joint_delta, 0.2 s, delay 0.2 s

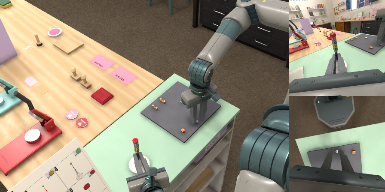R joints 75 24 -104 117 -112 79 -63, 453 -56 841, 0 0 -100, 34 94 0, 29. L joints -21 40 -10 126 -144 24 -5, 498 240 867, 81 -48 -34, -51 -86 -1, 9. Torso joints 771. Base. Camera -4 624 1833, 52 -46 -72, -73 -68 -8

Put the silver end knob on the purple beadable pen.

R486497493487485491495471 L501500499499500502500491 B500500500
